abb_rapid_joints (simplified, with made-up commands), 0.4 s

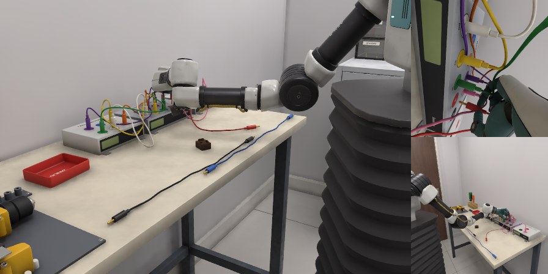R joints 29 17 60 -53 -58 7, 547 -547 92, -22 -87 -44, 96 -27 4, 0, tips 18 35 107, 20 55 108, 6 45 62, -11 43 56, -22 42 50. Torso joints 362. Base. Camera 376 741 390, 5 -94 -33, -100 -5 -1
MoveAbsJ [29.1,17.1,60.4,-53.2,-58.1,7.3], v10, fine, tool0;
g_MoveTo 0.3;
Set_thumb [17.9,34.8,106.5];
Set_index [19.7,55.5,108.2];
Set_middle [6.5,44.7,62.3];
Set_ring [-10.6,43.4,55.6];
Set_little [-22.0,42.2,50.5];
Set_torso [362.1];
Set_base [0.0,0.0,0.0];

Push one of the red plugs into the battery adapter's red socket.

MoveAbsJ [28.6,16.8,59.1,-54.8,-56.9,9.1], v30, fine, tool0;
g_MoveTo 0.0;
Set_thumb [17.9,42.8,102.5];
Set_index [20.5,47.8,103.5];
Set_middle [6.5,44.8,62.2];
Set_ring [-10.3,43.4,56.0];
Set_little [-22.0,42.1,50.8];
Set_base [0.0,0.1,0.0];
